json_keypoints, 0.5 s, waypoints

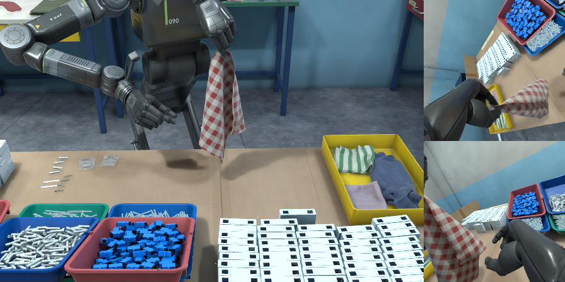R 434 -199 190, 44 76 -48, 90 -42 15, 19, tips 15 23 124, 15 71 126, 6 43 74, -10 40 66, -21 39 59. L 493 -67 383, -7 43 -90, -97 19 16, 0, tips 16 -40 123, 16 -54 124, 7 -45 63, -10 -43 56, -22 -42 51. Base. Camera 1482 -571 808, -76 36 -53, 43 90 -1
{"right": {"points": [381.8, -290.7, 246.7, 416.8, -190.9, 186.6, 451.7, -207.2, 192.6], "thumb": [14.9, 23.0, 124.5], "index": [15.1, 70.6, 125.5], "middle": [6.4, 43.4, 74.3], "ring": [-9.9, 40.3, 65.8], "little": [-21.3, 39.3, 59.1]}, "left": {"points": [500.7, -118.7, 490.7, 483.0, -65.1, 384.3, 502.4, -68.8, 381.1], "thumb": [15.6, -40.1, 123.0], "index": [16.4, -54.3, 124.1], "middle": [6.6, -45.3, 63.1], "ring": [-10.4, -42.6, 56.1], "little": [-21.9, -42.0, 50.7]}, "base": [0.0, 0.0, 0.000]}

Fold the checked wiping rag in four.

{"right": {"points": [362.4, -252.2, 230.5, 422.0, -158.6, 180.8, 451.9, -183.6, 185.0], "thumb": [14.9, 23.1, 124.5], "index": [15.0, 70.0, 125.4], "middle": [6.2, 43.7, 74.4], "ring": [-10.0, 40.0, 64.9], "little": [-21.6, 39.6, 58.5]}, "left": {"points": [511.6, -111.1, 490.7, 488.6, -62.6, 382.9, 508.3, -64.0, 379.9], "thumb": [15.8, -48.6, 120.0], "index": [17.8, -46.0, 120.9], "ring": [-10.7, -42.6, 56.0], "little": [-21.5, -42.0, 50.6]}}
